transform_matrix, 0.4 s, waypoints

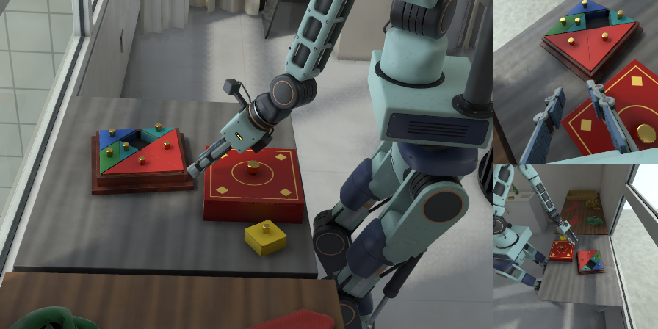R 455 187 110, 58 -23 -78, -37 -93 0, 42. Camera 366 1418 943, 0 -83 -56, -100 -5 7
matrix: 0.721 -0.374 0.583 0.455 -0.292 -0.927 -0.234 0.187 0.628 -0.002 -0.778 0.110; gripper: 0.042

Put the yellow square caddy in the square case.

matrix: 0.798 -0.158 0.582 0.320 -0.124 -0.987 -0.098 0.273 0.590 0.005 -0.808 0.107
